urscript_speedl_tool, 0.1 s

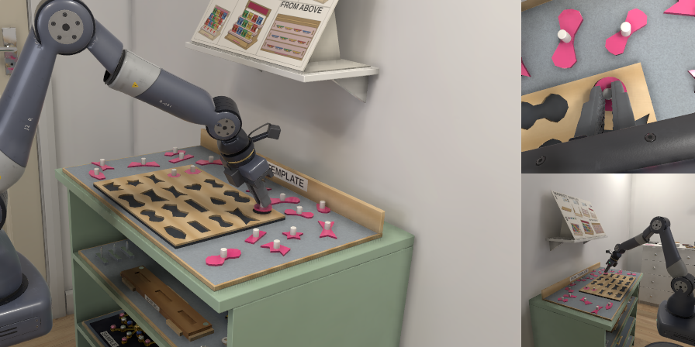R 28 519 1285, 40 87 30, 60 0 -80, 11. Base. Camera 568, 2 34 94, 100 -5 0

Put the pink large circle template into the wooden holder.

speedl(in_tool([-0.006, -0.006, 0.012, 0.00, 0.00, 0.00]), a=5)
rq_move(239)
set_base([0.000, 0.000, 0.00])
